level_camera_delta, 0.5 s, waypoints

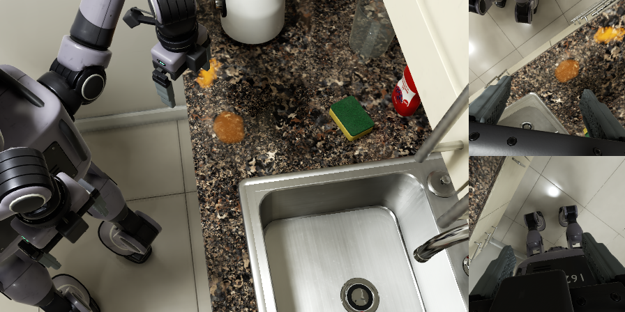R -248 716 221, 0 100 0, -60 0 -80, 94. L -95 751 530, 0 100 0, 59 0 80, 94. Camera 1905, 0 90 44, 100 0 0

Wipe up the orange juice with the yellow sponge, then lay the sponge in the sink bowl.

R500500500 L515501492495486504500
